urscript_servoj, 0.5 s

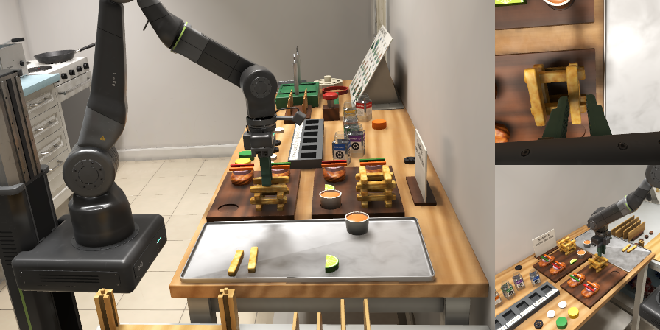R joints -18 25 100 0 54 14, 464 65 98, 0 0 -100, 7 -100 0, 22. Torso joints 441. Base. Camera 698 -1141 580, -21 92 -34, 98 19 -9
servoj([-0.3187, 0.4425, 1.7487, -0.0001, 0.9477, 0.2474])
rq_move(204)
set_torso([0.441])
set_base([0.000, 0.000, 0.0000])

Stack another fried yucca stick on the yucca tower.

servoj([-0.0653, 0.3750, 1.7703, -0.0081, 0.9976, -0.5142])
set_base([0.000, 0.000, -0.0001])
